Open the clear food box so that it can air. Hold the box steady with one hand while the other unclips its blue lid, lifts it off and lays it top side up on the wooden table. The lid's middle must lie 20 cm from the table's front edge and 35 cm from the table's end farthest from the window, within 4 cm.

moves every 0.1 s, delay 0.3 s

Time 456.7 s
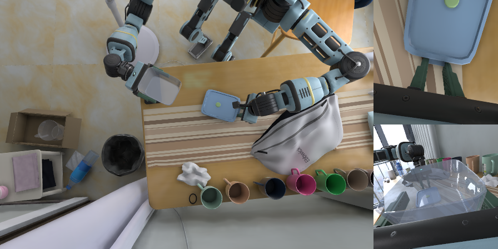C582 R477740321589494456456500410103e449765416 L559776306478597507530500595027e642714332

hold
hold
hold
L501499501
L503490500
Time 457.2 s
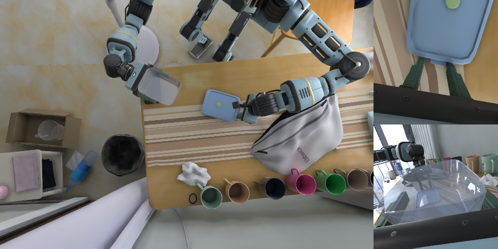C582 R477740321589494456456500410103e449765416 L559776306478597507530500595045e642714332

L503479499501500501540
L496470499502500505540
L486468499504501509540
L477474500506502513536
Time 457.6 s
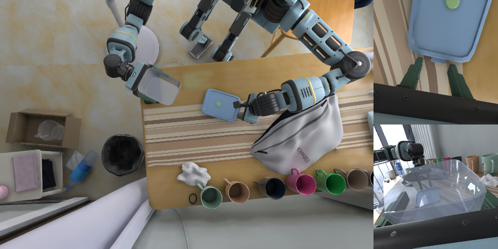C582 R477740321589494456456500410103e449765416 L560773306478597507530500595053e643714333

L471481501506502515500
L468485502506502516500
L468486503507502517500
L470486502507503517500
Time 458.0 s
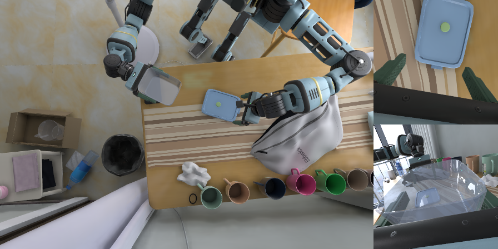C582 R477740321589494456456500410103e449765416 L553761306463592514532498595110e643713332

L470485502507503517500
L470484502507502517500
L470484502506502516500
L471484502506502516500
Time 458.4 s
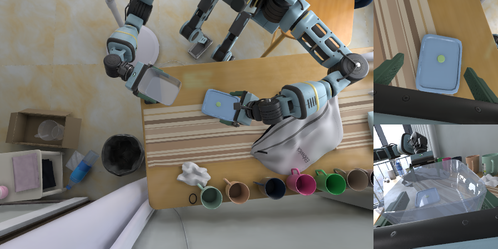C582 R477740321589494456456500410103e449765416 L539754306443578524536497593110e640713330

L471485502507502517500
L471485502507502517500e487499490
L471484502507502517500
L471483501506502517500
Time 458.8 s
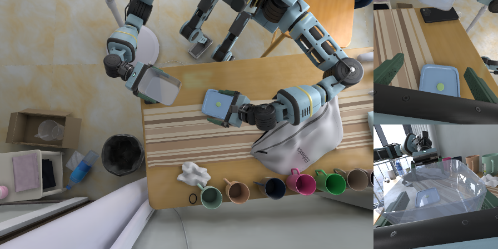C582 R477740321589494456456500410103e449765416 L526747307427559533540497592110e635713326

L471484501506502516500
L473484501506502515500
L475485502506502514500
L480488501505501512500
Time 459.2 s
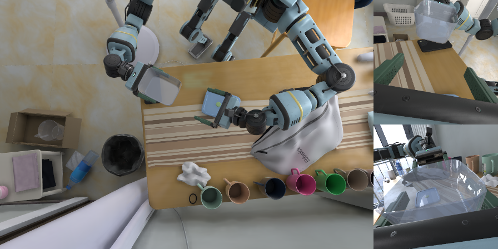C582 R477740321589494456456500410103e449765416 L514740308416536541543499590110e629714322

L486492501503501508500
L494496500502501504500
L498499500
hold
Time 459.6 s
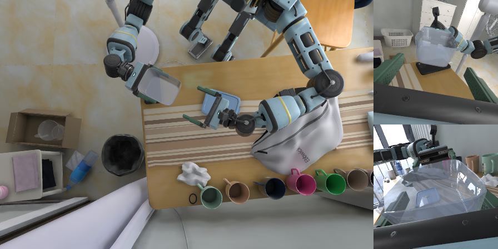C582 R477740321589494456456500410103e449765416 L504735308412516545546500589110e622717318

hold
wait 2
L492504505498500497500
L482509511497500494500
L474513515496500492500
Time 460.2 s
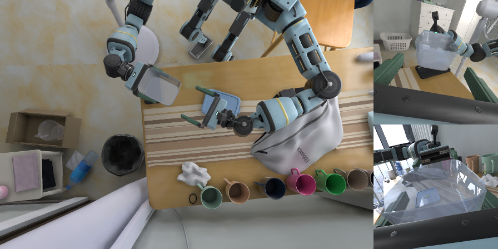C582 R477740321589494456456500410103e449765416 L503734308412513546546500589110e620718317

L472514515496500491500
L475511514497501493500e478491492
L478506512498500496500
L480504511
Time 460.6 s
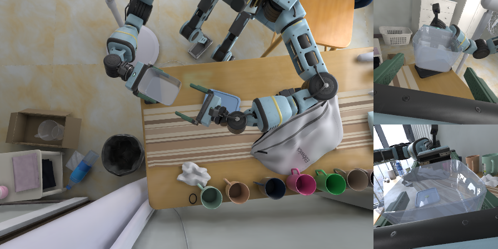C582 R477740321589494456456500410103e449765416 L496737312413522545546500589110e615717315

L481504511
L482503510
L484502508
L490501505
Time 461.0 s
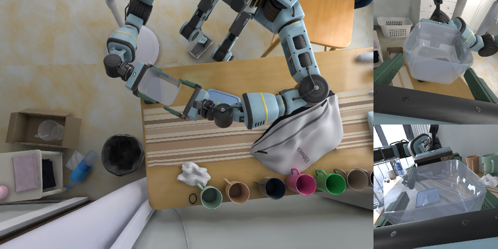C582 R477740321589494456456500410103e449765416 L486741318415529545547500588110e607715312

hold
hold
L501500500500500500460
L500500500500500500460
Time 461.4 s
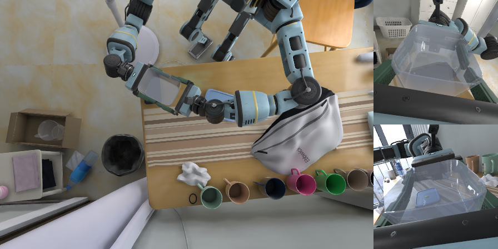C582 R477740321589494456456500410103e449765416 L479742321415529545547500588110e601715310

L500500501500501500460
L500500501500501500490
L500500501500500500490
R500500500 L500500501500500500490
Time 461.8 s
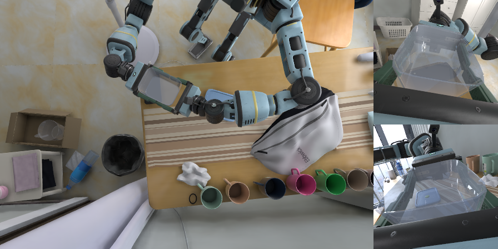C582 R477740321590494456456500410103e449765416 L479742321415529544546500589103e601715310

hold
hold
hold
hold
R500500500500500500510
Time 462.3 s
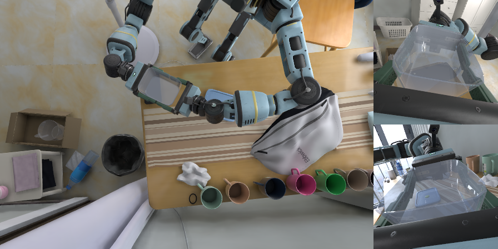C582 R477740321589494456456500410103e449765416 L479742321415529545546500589103e601715310

hold
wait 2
R495500502
R487500506
R477500511 L506499497
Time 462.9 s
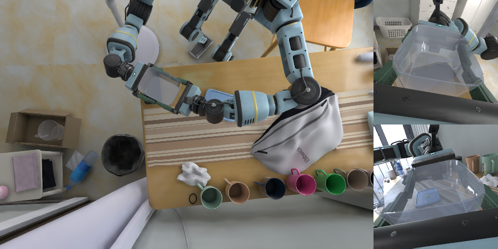C582 R477740321589494456456500410110e449765416 L479742321416529545547500588103e601715310

R469499516 L517498491
R466490518 L520498483500497500500
R467478516 L515498475500491500500e519496505
R471469514 L504499471500485501500e514494504
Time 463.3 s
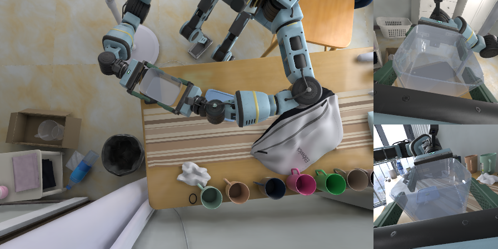C582 R470740324589494456456500410110e446765418 L481742320416529545547500588103e602715310

R475464513 L494499472499482501500
R478463511 L488500474499482501500
R479465510 L487500475500481501500
R483472508 L487501474500481501500
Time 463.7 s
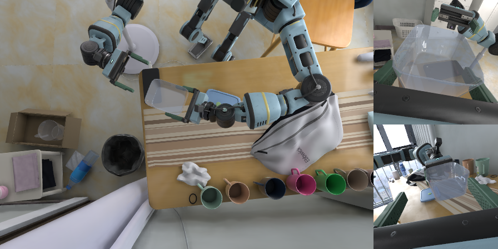C582 R456730331589494456456500410110e438761421 L486741309409529530532500595103e609714312

R488479506 L487500474499481500500
R493487504 L488500475499481500500
L488499475499481501500
R499499500 L489500475500481501500
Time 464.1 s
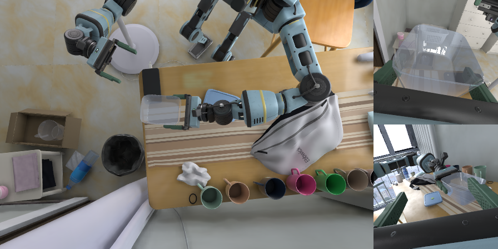C582 R448716335590494456456499410110e432753421 L480742298404528504504501600103e607711312

L489500474500481501500
L490500475499481500500e472482500
L491499475499480500500e474489500
L492499476499480500500e476498499
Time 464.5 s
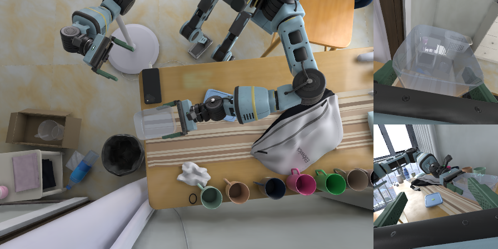C582 R447714336590494456456500410110e431751421 L475742287407527477476501597103e599700311

L492499478499481500500e478502499
L493497479500481501500e478506499
L495497480500481501500e478508499
L497495481499481501500e477506500
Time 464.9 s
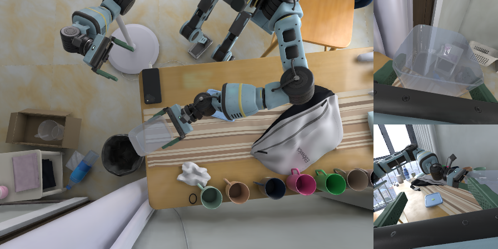C582 R447714336590494456456500410110e431751421 L471741276417526450449502586103e588695311

L498493483499481501500
L499495485500481500500
L499493485500481501500
L501492486499481501500
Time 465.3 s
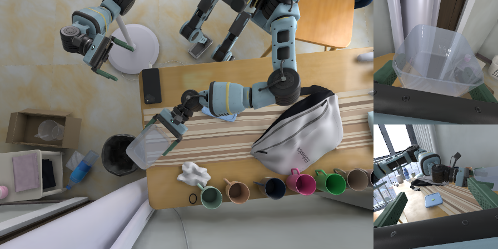C582 R447713336590494456456499410110e431751421 L469740267435525428426502568103e578697310

L502492487499481501500
L502492488500481501500
L502492489500481501500
L502492489499481500500e470501511
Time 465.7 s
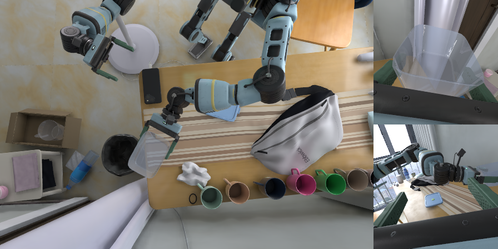C582 R447714336590494456456500410110e431751421 L469737261458524413410502544103e567697312

L502492488499481500500e469501513
L502491488499481501500
L502492489499481501500
L502493490499482500500
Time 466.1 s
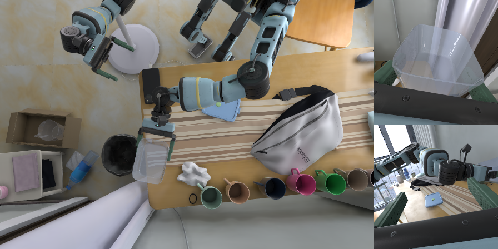C582 R447714336590494456456499410110e431751421 L470734255484524404401502517103e554698316

L502492491500483500500
L502493493500485501500
L502494495499489501500
L501497497499494500500
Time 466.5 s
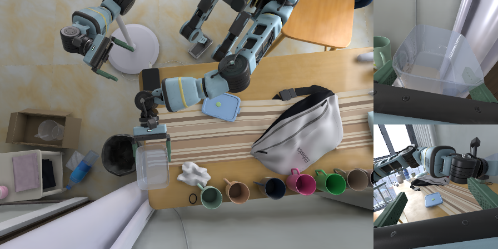C582 R447714336590494456456500410110e431751421 L471730250511523403401501489103e540701323

hold
L500499499500499500500
hold
hold
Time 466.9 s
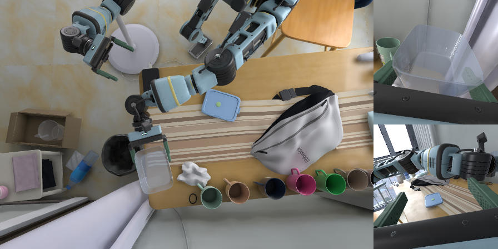C582 R447714336590494456456500410110e431751421 L472728248525523406403500474103e529706330

L500500500
R500502500 L500502500
R500508500e500510500 L500508500e503511495
R499515499500501499500e500519499 L500516500e505522491
R499521498e501525498 L500524499e505529490
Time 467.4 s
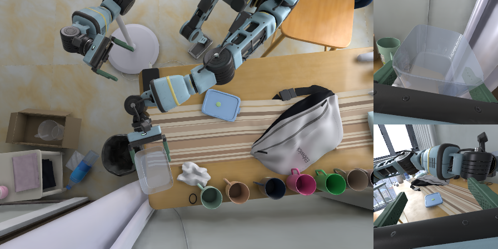C582 R447714336590494456456500410110e431751421 L472728248525523406403500474103e528706331

R500525499500500500500e501526498 L499526499e503531491
R500527500e500527499 L500527499500500499500e503532491
R500523500e499526498 L500523499e503529491
R500520500e498525498 L500521500e503526490
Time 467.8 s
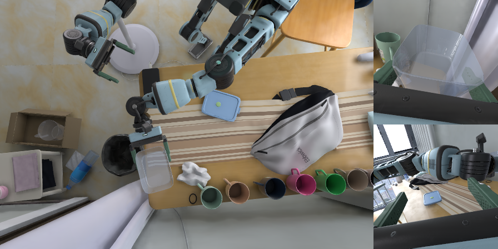C582 R446720335589493455455500411110e431758420 L472735248525523406403500474103e530715328

R500519500e497525498 L500520500e503526491
R499520500e497525498 L500520500e503526491
R500520500e497525498 L500520500e503526491
R500519500e497525498 L500518500e502526491
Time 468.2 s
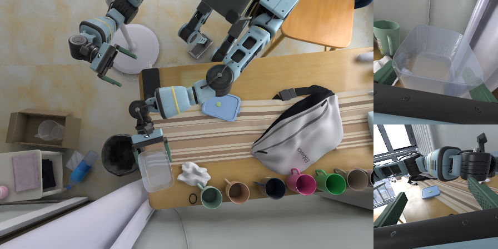C582 R447731335589493455455500411110e431770420 L472746248525523406403501474103e531728324

R500518500e497525497 L500518500e502527491
R500519500e496526498 L500519500e503529491
R501518501e495526498 L500518500e502530491
R500514501e495524497 L501514500e503529491
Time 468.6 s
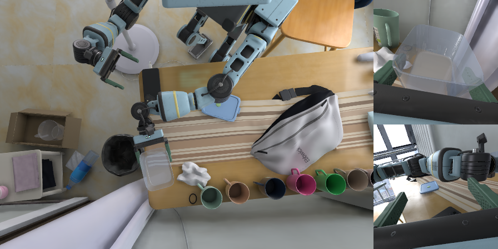C582 R446739335589494455455500411110e430781419 L472754248525523406403501474103e532739320

R500507501e494518497 L501507501499500501500e502524492
R501502501 L500501501e501514496
R501500501 L500498501
hold
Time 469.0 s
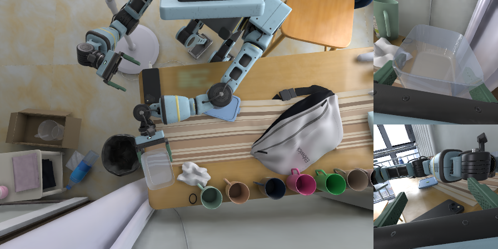C582 R447747335589494455455500411110e428792418 L472762248525523406403501474103e534752316

L500502500
hold
hold
R500500500 L500500500e500492500
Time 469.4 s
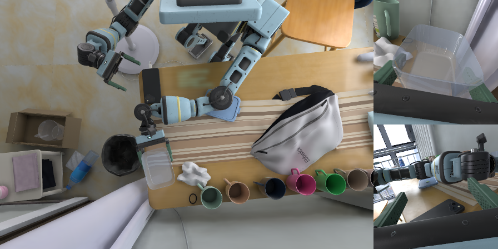C582 R447747336589494455455500411110e427794418 L472761249525522406403500474103e534755314

Le500485499
Le500482499
Le500483500
Le499482501
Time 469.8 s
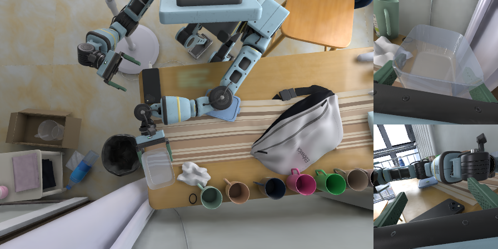C582 R447747336589494455455500411110e427794418 L472762248525522406403500474103e534754314

L500499500e499484501
Le498484502
Le498484503
hold
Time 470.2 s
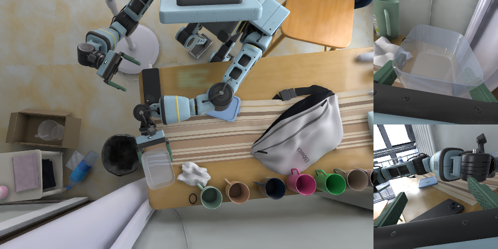C582 R447747336589494455455500411110e427794418 L472762248525522406403500474103e534746314

hold
hold
hold
hold
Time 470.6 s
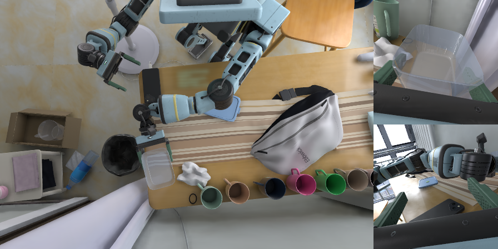C582 R447747336589494455455500411110e427794418 L472762248525522406403500474103e533740315

L503503489500499500500
L506505477
L508507470500498500500
L508507470499498500500
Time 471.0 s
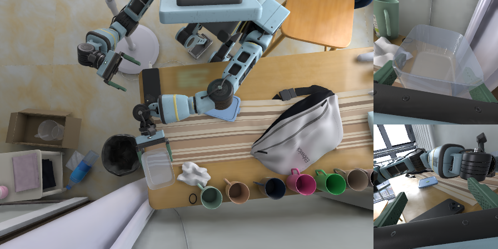C582 R447747336589494455455500411110e427794418 L472762248525523406403500474103e533740315

L506510477
L504512485
L502512491500500500500
L501512495
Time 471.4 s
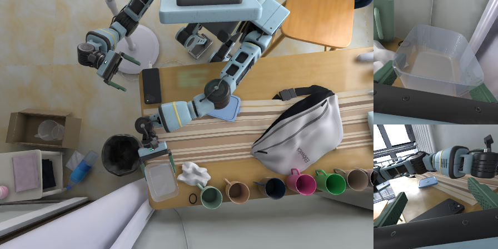C582 R447747336589494455455500411110e427794418 L475765235528522407404500471103e531744316

L500508498
hold
hold
L500502500
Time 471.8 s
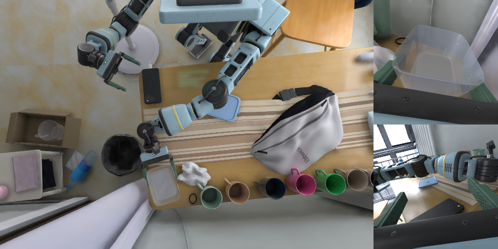C582 R447747336589494455455500411110e427794418 L476770232528522407404500471103e530748317

L500500500500500501510
hold
hold
hold
L499500501
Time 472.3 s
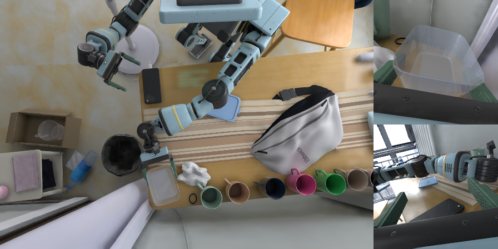C582 R447747336589494455455500411110e427794418 L476770232528522407404500471110e529748317

L497498509
L494496520
L492494529
L493491533e502487498
L498484533
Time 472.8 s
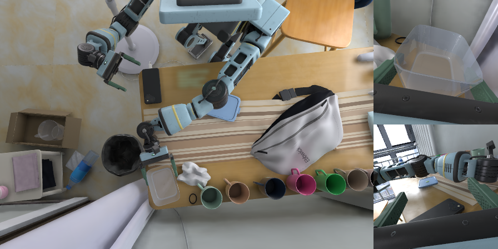C582 R447747336589494455455500411110e427794418 L476770233528522407404500471110e530748317

L505475531
L512471526
L514471521
L512476516
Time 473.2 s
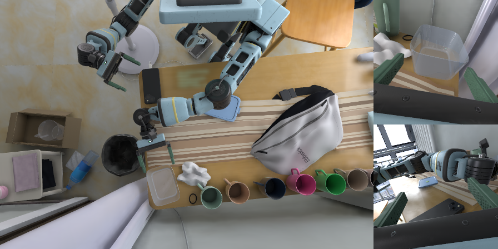C582 R447747336589494455455500410110e427794418 L473765247528522406404500472110e533742316

L509483511
L505491505
hold
hold
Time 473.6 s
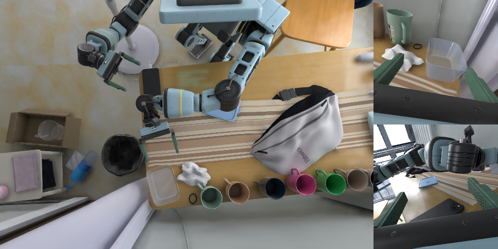C582 R447747336589494455455500411110e427794418 L478753257527522406404500472110e540734313

hold
hold
hold
hold
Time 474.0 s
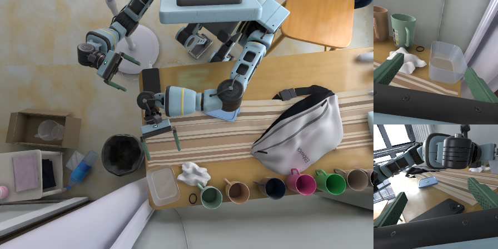C582 R447747336589494455455500411110e427794418 L479751258528522407404500471110e541733312

hold
hold
hold
hold
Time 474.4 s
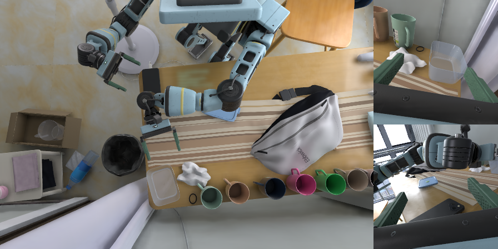C582 R447747336589494455455500411110e427794418 L479751258528522407404500471110e541733312

hold
hold
hold
hold
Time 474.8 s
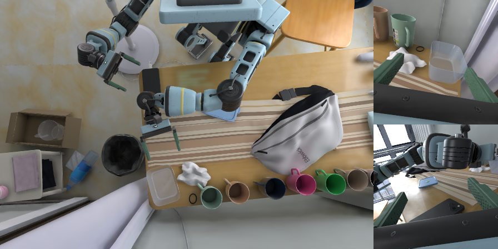C582 R447747336589494455455500411110e427794418 L479751258528522407404500471110e541733312

done
